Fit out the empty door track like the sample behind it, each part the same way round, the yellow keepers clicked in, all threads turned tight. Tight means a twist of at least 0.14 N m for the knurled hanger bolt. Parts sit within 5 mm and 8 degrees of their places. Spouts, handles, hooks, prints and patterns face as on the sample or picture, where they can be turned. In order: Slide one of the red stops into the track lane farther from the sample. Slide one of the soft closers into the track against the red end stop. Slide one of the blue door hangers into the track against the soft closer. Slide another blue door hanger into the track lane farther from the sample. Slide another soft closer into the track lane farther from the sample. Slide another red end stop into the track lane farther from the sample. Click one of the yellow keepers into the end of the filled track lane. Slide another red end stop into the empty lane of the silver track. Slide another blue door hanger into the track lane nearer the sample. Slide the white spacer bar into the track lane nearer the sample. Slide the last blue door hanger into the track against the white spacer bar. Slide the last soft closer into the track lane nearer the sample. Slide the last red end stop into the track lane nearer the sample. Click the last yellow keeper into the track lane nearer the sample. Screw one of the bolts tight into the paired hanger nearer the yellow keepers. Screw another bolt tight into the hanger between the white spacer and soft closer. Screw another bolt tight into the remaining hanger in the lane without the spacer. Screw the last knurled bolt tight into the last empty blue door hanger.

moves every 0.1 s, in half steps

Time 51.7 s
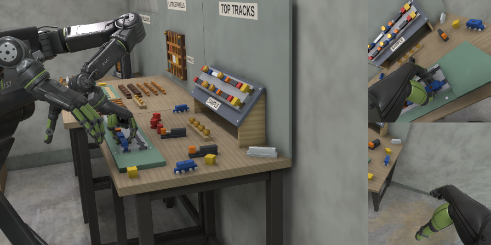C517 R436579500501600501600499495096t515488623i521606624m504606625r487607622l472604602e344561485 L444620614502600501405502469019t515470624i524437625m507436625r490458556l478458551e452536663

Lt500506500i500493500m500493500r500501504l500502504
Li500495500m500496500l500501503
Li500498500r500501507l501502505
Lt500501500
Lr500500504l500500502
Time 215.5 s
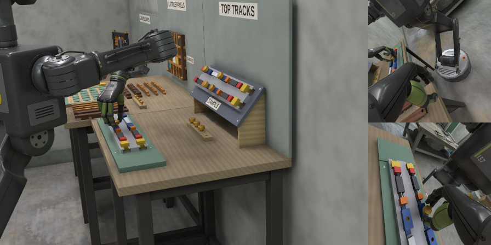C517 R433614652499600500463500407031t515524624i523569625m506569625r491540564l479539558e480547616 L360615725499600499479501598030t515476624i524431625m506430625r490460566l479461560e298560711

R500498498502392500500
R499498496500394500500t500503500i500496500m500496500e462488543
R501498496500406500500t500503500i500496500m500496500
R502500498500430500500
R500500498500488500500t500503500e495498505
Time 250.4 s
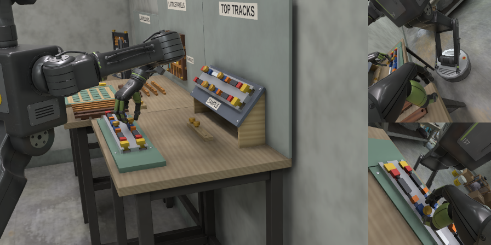C517 R445613656499600500428500430030t515524624i524569625m506569625r490540565l478539558e485547607 L360615725499600499479501598030t515476624i524431625m506430625r490460566l479461560e298560711

R499498496500400498500r500500501l500500502
R502498498500400500500t500505500i499495500m500495500r500500501e464492554
R502498498500402500500
R501498496500402500500i500495500m500495500e471486535
R499500496500412500500i500499500m500499500
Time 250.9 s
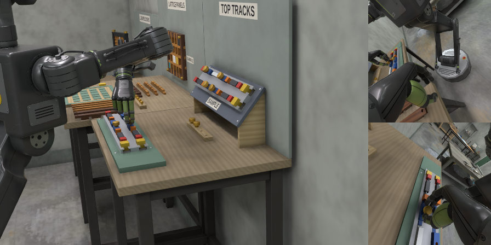C517 R446613656499600500506500400021t515528624i523564625m506564625r490540566l478539559e476545620 L360615725499600499479501598030t515476624i524431625m506430625r490460566l479461560e298560711

R499498496500434500500t501513496i499494498m500494497r500500499l501500499
R500498498502490500500t502526491i498488496m500488495r500500497l501500497
R502498498502548500500t503533486i498484494m499485493e507504493
R502498498500584500500t503531487m499485493r500500497l501500497
R500498498500598500500i498484494m499484493r500500497e524508470
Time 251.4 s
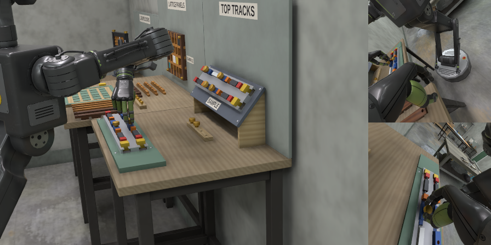C517 R446613656500600500489500401016t515532624i524562625m506563625r490540562l479540556e477545620 L360615725499600499479501598030t515476624i524431625m506430625r490460566l479461560e298560711

R499498496500604500500t503527489i498486495m500485494l500500498
R499498496500604500500t503523491i498488496m500488495r500500497l500500498e534510450
R501498496500604500500t502519494i498491497m500490496l500500498
R502498498502604500500t502513496i498494498m499492497r500501497l500501498e537500427
R500498498502604502500t502510497i498495499m499494498l500501498
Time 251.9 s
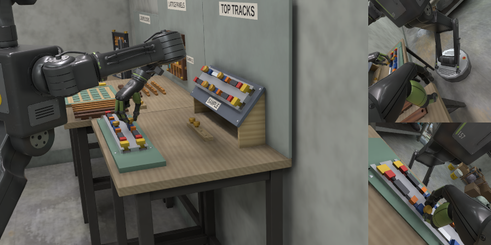C517 R446613656501600500411501455017t515531624i524562625m506563625r490540558l479540553e486547604 L360615725499600499479501598030t515476624i524431625m506430625r490460566l479461560e298560711

R499498496500602502500t502507498i499497499m500496499r500501498e529492416
R499498496500604500500r500501499l500501499
R500498498500602500500t501507498e517482416
R500498498500590500500t500503500i500499500m499498500
R500498498500568500500t500499500i500501500m499501500r500499501l500499501
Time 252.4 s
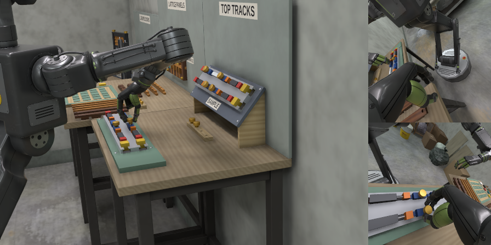C517 R446613656500600500407500538019t515529624i524563625m506564625r490541557l478541551e492543582 L360615725499600499479501598030t515476624i524431625m506430625r490460566l479461560e298560711

R500498498502512500500t500497500i500503500m499503500e500496490
R500498498502454500500t500496499i500505500m500505499
R500500500500418500500t500497500e494522564
R500500498500402500500i500503500r500500502l501500502
R500498498500396500500l500500502e478514591
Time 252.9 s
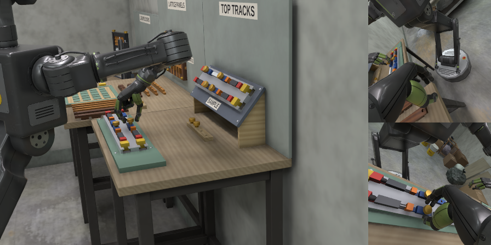C517 R446614656500600501401500487028t515525624i524568625m506569625r491540559l478540553e491546591 L361615725499600499479501598030t515476624i524431625m506430625r490460566l479461560e298560712

R499498496500394500500t500499500i500501500r500501504l501499505
R497496496500394500500r500500504e465502587
R500498498500396498500l500499504
R500498500500396498500r499500502l500500502e459498573
R500500498500398498500t500504500i500496500m501496500r499500503l500500502e461492561
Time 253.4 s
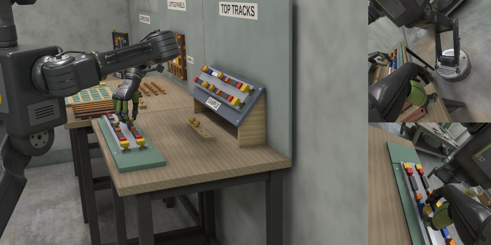C517 R445613656499600500457500410029t514524624i524569625m506569625r490540564l478539559e482547613 L360615725499600499479501598030t515476624i524431625m506430625r490460566l479461560e298560711

R501498496500398498500
R501498496500398500500t500504500i500496500r500500502e470486537
R500500498500410500500t500504500i500497500m500497500
R500498498500432500500t501507498i499497499m499497499r500500499l500500499e481476517
R500498498500488500500t502519494i498492497m499492497r500500497l501500497e487474508
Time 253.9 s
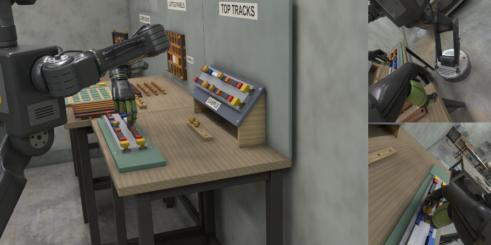C517 R445613656500600500533500405019t515530624i524564625m506564625r490540565l478539559e475543622 L360615725499600499479501598030t515476624i524431625m506430625r490460566l479461560e298560711

R502498498500548500500t503530488i498486495m499487494
R502498498500584500500t503530487i498484494m500486493r500500497l501501497e516508483
R501498496502598500500t504530487i498484494m500484493r500500497l501500497
R499498496502602500500l500500498
R499498496500604500500r500500497l500500498
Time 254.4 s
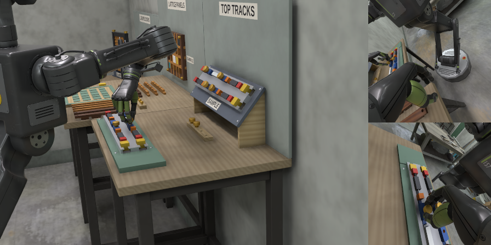C517 R446614656500600500460500408016t514532623i525562624m507564624r490540561l479539555e480544616 L360615725499600499479501598030t515476624i524431625m506430625r490460566l479461560e298560711

R499498496500604500500t504527489i497486496m498485494l500500498e538510437
R499498496500604502500t503523491i497488496m498488495r500501497l500501498
R500498498500604502500t503519493i497490497m499489496l500501498e534496422
R502498498500604500500t503515495i498492498m500492497r500501498
R500498498500602500500t503513496i498493498m500493497r500501498l500501499e523488417
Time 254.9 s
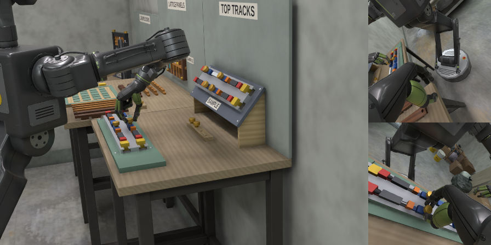C517 R446613656500600500400500494017t514531623i524563625m506564625r490541557l478541552e489544595 L360615725499600499479501598030t515476624i524431625m506430625r490460566l479461560e298560711

R500498498502600500500t502511497i499494498m500493498l500501499
R500498498502590500500t502511497r500501499e507474432
R500498498500574502500t502514496i499493498m500493497r499502499
R500498498500542502500t503517495i498492498m500492497e501492471
R500498498500514500500t503518494m499491496
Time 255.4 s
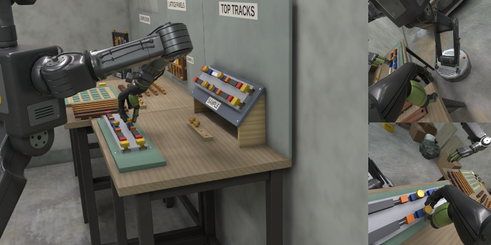C517 R446614656499600500416499554017t514531624i524562625m506563625r490543556l478542551e492540579 L360615725499600499479501598030t515476624i524431625m506430625r490460566l479461560e298560711

Rt503519494i498491497m499490496
Rt503518495i499491497m500491497
R500498498502496500500t502513496i499493498m500493498
R500498498502470500500t500504499i500498499m500498499
R500498498500440498500t500499500i500501500m500501500
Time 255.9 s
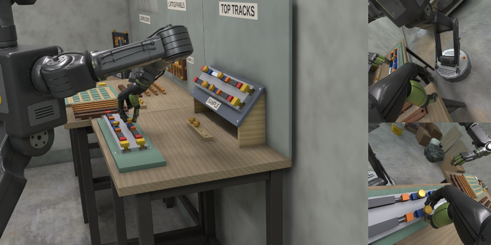C517 R446613656500600501408500540018t515530624i524563625m506563625r489543556l478542551e492541580 L360615725499600499479501598030t515476624i524431625m506430625r490460566l479461560e298560712

R500500498498416498500t499497500i500503500m500504500e494524566
R500500498500402500500t499496500i499505500m500505500
R500498498500396502500e478516591
R500498498500396500500t500498500i500503500r500499502l500500501
R500498498500396500500t500499500r501496503l500500503e465504587
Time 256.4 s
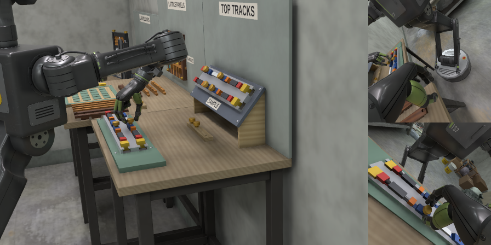C517 R446613656499600500409500459028t514526624i523568625m506568625r489543556l478542551e488547601 L361615725499600499479501598030t515476624i524431625m506430625r490460566l479461560e298560711

R499498496500396498500r500499505l500499503
R499498496500396498500t501499500i500501500m500501500r500499503l501498505e460492569
R500498498500396498500t501505500i500495500m500496500r500500507l501498506
R502498498500396500500t500505500i500495500e464490550
R501500496500400500500t500504500i500495500m500496500
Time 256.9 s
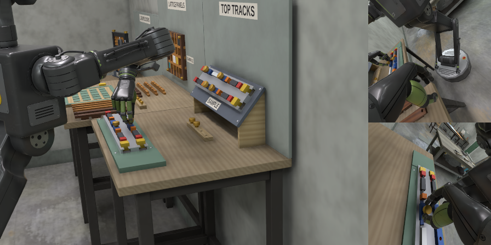C517 R445613656499600500485500401022t515528624i524565625m506566625r490540565l478539559e478545618 L360615725499600499479501598030t515476624i524431625m506430625r490460566l479461560e298560711

R501498496500410500500i500499500m500499500
R500498498500432500500t501515496i499494498m500494498r500500499l501500499e484488517
R500500498500488500500t503527490i498488496m500488495r500500497l501500497
R499498496500546498500t503532486i498484494m500486493
R501498496502582500500t503529487i498485494r500500497l501500497e517512481
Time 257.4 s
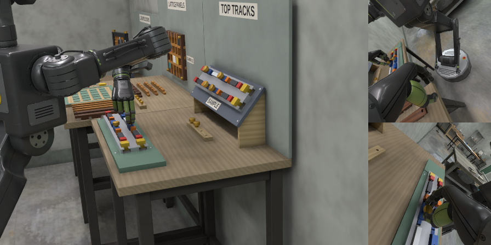C517 R445614656500600500508500400016t516532624i524563625m507564624r490540563l479539557e476544621 L360615725499600499479501598030t515476624i524431625m506430625r490460566l479461560e298560711

R502500498502598500500t503529488i498484495m499485494r500500497
R502498498500604500500t503526489i498486495m499486494l500500498e528510463
R499498496500604502500t502523491i498487496m499488496r500500497l500500498
R500498498500604500500t502518494i498491497m499491497l500500498e537502437
R500498498500604500500t502514496i498493498m499493498r500501497l500501498
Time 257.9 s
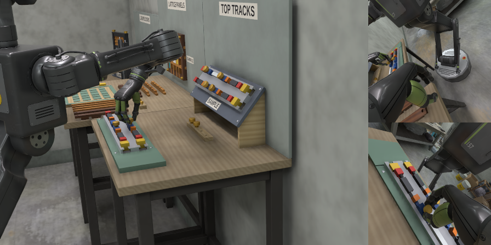C517 R446613656500600500421500439016t515532624i524562625m506564625r490540559l479539554e484546609 L360615725499600499479501598030t515476624i524431625m506430625r490460566l479461560e298560711

R499500496502604500500t501510497i498495498m500494498l500501498e534496422
R499500496502602500500t501508498i499496499m500495498
R499498496500602500500t501507498m500496499r500501499l500501499e524490413
R500498498500602502500t501506498i499497499
R500500498500590502500t501503500i500499500m500499500e509478430
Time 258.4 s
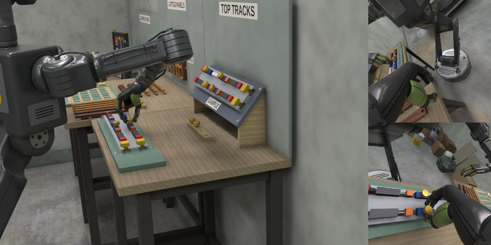C517 R446614656500600500405500530018t514530624i524562625m506564625r490542557l478541552e492544586 L360615725499600499479501598030t515476624i524431625m506430625r490460566l479461560e298560711

R500498498502568500500t500499500i500501500m500501500r500499501l500499501
R500498498502512500500t500497500i500503500m500503500
R500500498500454500500t500496500i500505500m500505500
R502500500498418500500e494520564
R500498500500402500500t501497500m500502500r500500502l501500502
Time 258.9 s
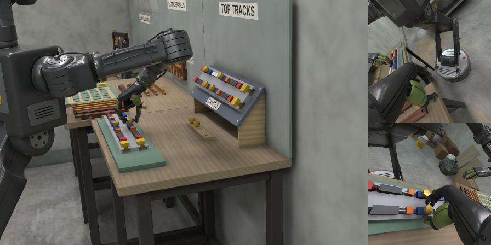C517 R446614656500600500400500507028t514526624i524568625m506570625r491540558l478540553e491544587 L361615725499600499479501598030t515476624i524431625m506430625r490460566l479461560e298560712

R498498500500396500500i500501500r500500504l501498503e478512589
R497498496500396500500i500501500r500499504l501499505
R497496496500396500500r500498503e467504582
R500498498500396500500r500500502l500500503
R502500498500396498500r500500502e461498571
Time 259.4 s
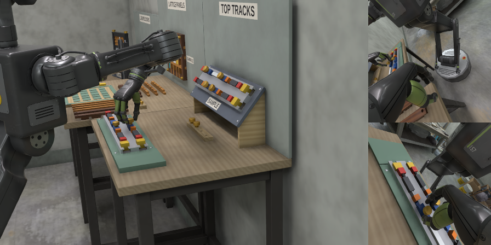C517 R445614656499600500440500420030t515525624i524569625m506569625r491539563l479539558e484547609 L360615725499600499479501598030t515476624i524431625m506430625r490460566l479461560e298560711

R502500498500396498500t500505500i500495500m500495500r499501503l500500502
R500498498500396500500e464488550
R500498498500398500500i500495500m500495500
R500496498502410500500i499499499m500499499e478488526
R499498496500432500500t501513496i499495498m500495497r500501498l500500498
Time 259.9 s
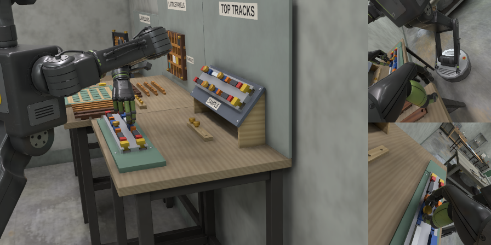C517 R445613656499600500527500404021t515529624i524564625m506564625r490540566l479539560e476545621 L360615725499600499479501598030t515476624i524431625m506430625r490460566l479461560e298560711

R501498496500488500500t502526490i498489496m499489495r500500497l501500497
R502500498500548500500t503531486i498485495m499486494e505506495
R502500498500584500500t503529487r500500497l501501497
R499498496500598500500t503529487i498484494m500484493r500500497e524508470
R499498496500602500500l500500498
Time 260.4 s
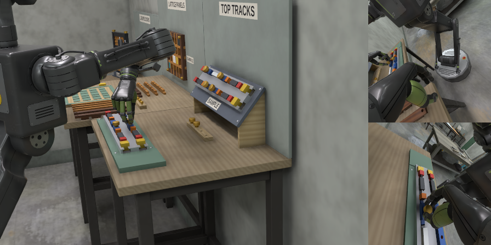C517 R446614656500600500470500405016t515533623i525562624m506564624r490540561l479540555e478546618 L360615725499600499479501598030t515476624i524431625m506430625r490460566l479461560e298560712

R499498496502604500500t503529488i497484495r500501497l500500498e534508450
R500498498502604500500t503526489i497486495m499486494l500500498
R500500498500604500500t503523491i497488496m499487495r500501497l500501498e536502431
R499500496500604500500t503519493i498490497m499490496l500501498
R499500496500604500500t502516494i498492497m500491497r500501498e531494414
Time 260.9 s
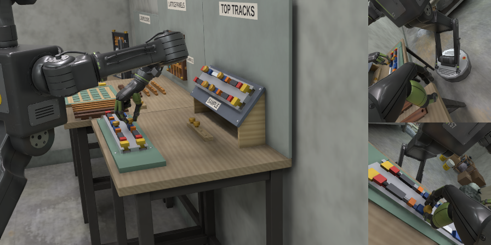C517 R446614656501600500407501464016t515532623i524562625m506564624r490541557l478540553e488547600 L360615725499600499479501598030t515476624i524431625m506430625r490460566l479461560e298560711

R500500498500604502500t502515495m500492497l500501498
R502498498502600500500t501511497i499494498m500494498l500501499e517480414
R500498498502590500500t501504500i500498500m499498500l500500501
R500498498500570502500t501500500i500501500m500501500r500499501
R500498500500512502500t501498499i500504500m500503500
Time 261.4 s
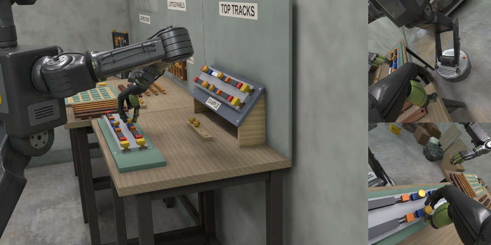C517 R446614656500600500412500548020t514529624i524563625m506565625r490541557l478541552e492542580 L360615725499600499479501598030t515476624i524431625m506430625r490460566l479461560e298560711

R500500500500454500500t501497499i500505500m500505500e498514537
R500500500500418498500
R500498500500402500500t500497500m500502500r500500502l500499501e486516579
R498498498500396500500t500497501i500502500r500498503l500500502
R497496496500396500500r500499506l501498503e472508588
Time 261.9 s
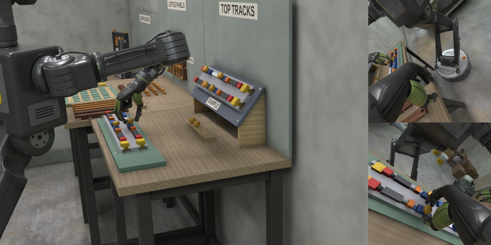C517 R446614656500600500403500477028t515526623i524568625m506569625r490540559l478540553e489547596 L361615725499600499479501598030t515476624i524431625m506430625r490460566l479461560e298560712

R499498496500396500500m500500501l502498503
R500498498500396500500l501498503e462500579
R500500498500396500500r500500502l500500502
R500498498500396500500r500500502l500500502e461492561
R502498498502396498500
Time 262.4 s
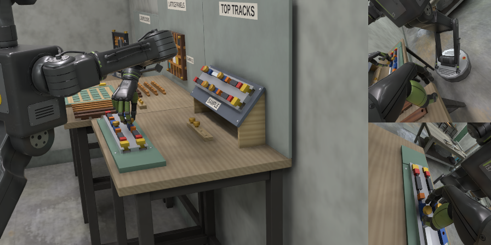C517 R446614656499600500476500403030t515524624i524569625m506569626r490540565l479538558e480547616 L360615725499600499479501598030t515476624i524431625m506430625r490460566l479461560e298560711

R502498498502398498500t500504500i499496500m500494499r500501501l500501502e470484537
R500498498500410500500
R499498496500428500500t500504500m500495500
R499500496500458500500t500504500i500497500
Rt500506499i500499500m500498499
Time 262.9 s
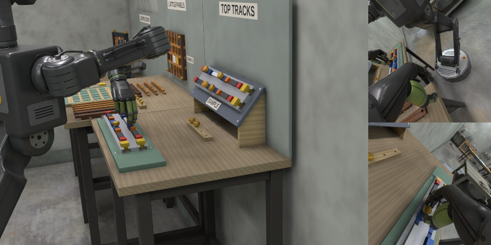C517 R445614656500600500539500408020t515528624i523564625m506563625r490540566l478539560e475544622 L360615725499600499479501598030t515476624i524431625m506430625r490460566l479461560e298560711

Rt501518494i499493498m500492496r500500497l500500498
Rt502523492i499490497m499489495l501500497
R500498498r500500497
Ri498489497m499488496r500500497l501501497
R502498498500516500500t502521493
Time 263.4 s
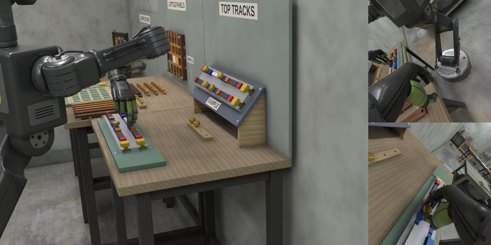C517 R445614656500600500537500407017t515531624i523563625m505562625r490540561l479540556e475544622 L360615725499600499479501598030t515476624i524431625m506430625r490460566l479461560e298560711

R502498498500546500500r500500497l500500498e505504495
R500498498500574500500t501519494i499491497m501490496r500500497l500500498
R499498496502592500500t501516495i499492498m501491496l500500498e521510476
R501498496502602500500t501513496i499494498m500492497r500501497l500501498
R502498498500604500500i499494498m500493497l500501498e533508452
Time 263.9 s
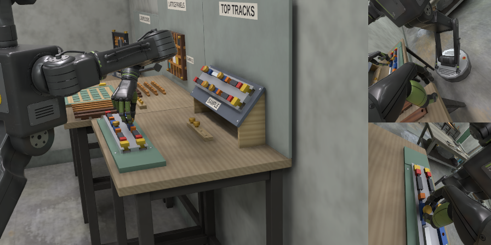C517 R446614656500600500460500408017t515530624i523563625m506562625r491541557l479541553e480547616 L360615725499600499479501598030t515476624i524431625m506430625r490460566l479461560e298560711

R502500498500604502500
R499498496502604500500r499501499l500501499e538502431
R499498496500602500500
R502498498500602500500t501516495i499493498m499491496r499502499e532496420
R502498498502604500500e527488415
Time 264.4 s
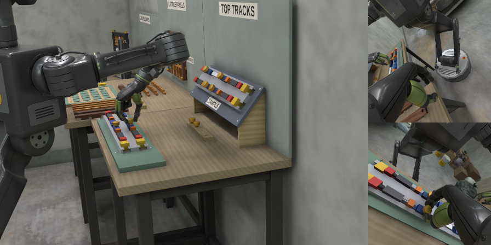C517 R446614656500600500401500483017t515530624i524563625m506562625r490543556l478542551e489547598 L360615725499600499479501598030t515476624i524431625m506430625r490460566l479461560e298560711

R499500496502604500500t502517495
R499498496502596500500t501509498i499496499m500495498e513480419
R499498496500584502500t501500500i500501500m501500500r500499500
R500498498500542502500t500498500i500502500m500502500
R500498498500480500500t500496500i500504500m500504500
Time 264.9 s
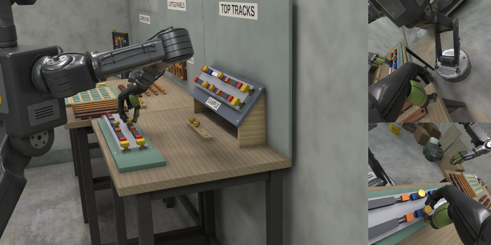C517 R446614656500600500411500545021t515528624i524565625m506564625r490542556l478542551e492543580 L360615725499600499479501598030t515476624i524431625m506430625r490460566l479461560e298560712

R500500498500432498500i500504500m500504500e496516551
R500500500500408500500i500502500
R498498500500398500500t500498500i500502500m500503500r500498503l501498503e482518588
R497498496500396500500r500499506l500499503e474508589
R499498496500396500500r500499505l500498505
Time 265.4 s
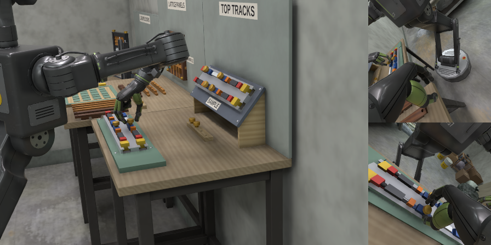C517 R446614656500600500409500459029t514525624i524568625m506569625r490541560l478541554e489547599 L360615725499600499479501598030t515476624i524431625m506430625r490460566l479461560e298560712

R500498498500394500500e464502581
R500498498500394500500r500500502l500500503
R500498498500396498500r500500502l501500502e462492563
R499500496500396498500t501505500i500497500m500496500r500500504l501499503
R501500496500396500500l501499502e467486544
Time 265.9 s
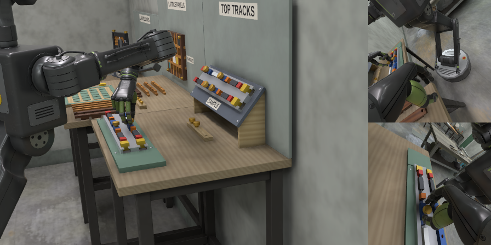C517 R445614656499600500486500401025t515527624i524567625m506567625r490540565l479539559e479547617 L360615725499600499479501598030t515476624i524431625m506430625r490460566l479461560e298560711

R502498498500404500500i500497500m500495500
R502496498502418500500t500503500i500497500m500497500e479482522
Rt500506499i500498500m500497499e484474513
R500500498500520500500t502519494i499492498m499492497r500500498l500501498e492482503
R500500498500568500500t503530487i498487495m499487493r500500497l501500497
